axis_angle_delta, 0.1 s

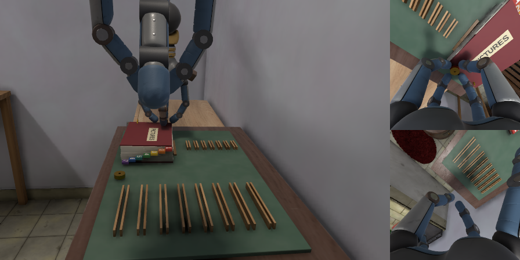R 610 -290 1158, 0 0 -100, 100 0 0, 9, tips 0 -14 179, 146 0 157, 0 14 179, -146 0 158. L 634 194 959, 0 0 -100, -9 -100 0, 33, tips 0 26 179, 26 0 178, 0 -26 179, -26 0 179. Base. Camera 613 -627 1217, 13 93 -34, 99 -12 5

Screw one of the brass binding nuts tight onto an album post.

right position: 0.0 0.0 0.0; gripper: 0.9; thumb: 0.0 0.0 0.0; index: 0.0 0.0 0.0; middle: 0.0 0.0 0.0; ring: 0.0 0.0 0.0
left position: 0.0 0.0 -0.1; rotation: 0.01 -0.08 1.00 5.6; gripper: 3.3; thumb: 0.0 0.0 0.0; index: 0.0 0.0 0.0; middle: 0.0 0.0 0.0; ring: 0.1 0.0 0.1
base: 0.0 0.0 0.0
